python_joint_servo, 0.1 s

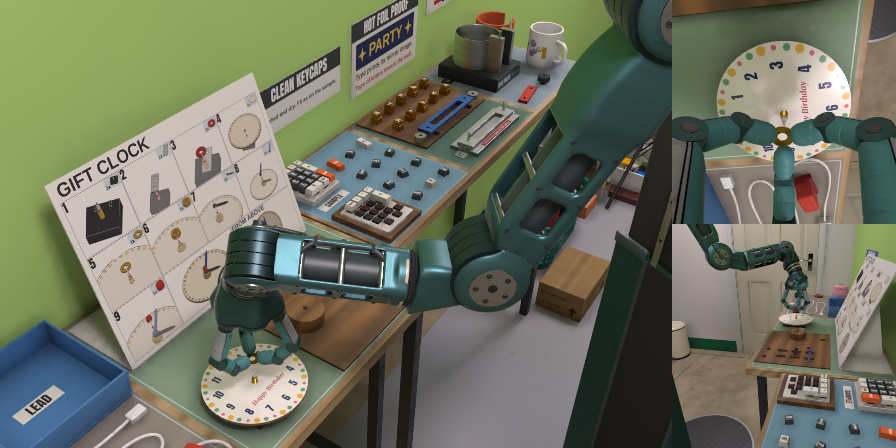R joints 26 18 82 -37 -86 -110, 432 -246 59, 0 1 -100, 13 99 1, 15, tips 0 -17 136, 13 8 136, -13 8 136. Torso joints 815. Base. Camera 674 491 852, -36 -72 -59, -89 45 0
arm.servo_j([0.456, 0.311, 1.430, -0.652, -1.501, -1.927])
arm.gripper.move(0.015)
arm.move_thumb(0.000, -0.017, 0.136)
arm.move_index(0.013, 0.008, 0.136)
arm.move_middle(-0.013, 0.008, 0.136)
torso.move(0.815)
base.move(0.000, 0.000, 0.000)

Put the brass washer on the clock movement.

arm.servo_j([0.452, 0.309, 1.395, -0.655, -1.473, -1.901])
arm.gripper.move(0.000)
arm.move_thumb(0.000, -0.015, 0.135)
arm.move_index(0.010, 0.006, 0.134)
arm.move_middle(-0.010, 0.006, 0.134)
base.move(0.000, 0.000, 0.001)
